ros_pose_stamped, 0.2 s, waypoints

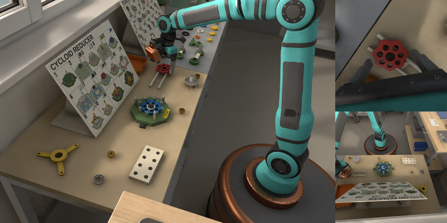R 676 -309 763, 0 0 -100, -78 62 0, 100. Camera 461 851 1465, 11 -76 -64, -97 -23 10
pose: {position: {x: 0.6757, y: -0.3091, z: 0.7629}, orientation: {x: 0.434, y: -0.901, z: -0.001, w: 0.001}}
gripper: {position: 0.1000}

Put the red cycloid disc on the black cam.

pose: {position: {x: 0.6757, y: -0.3092, z: 0.7543}, orientation: {x: 0.434, y: -0.901, z: 0.000, w: 0.001}}
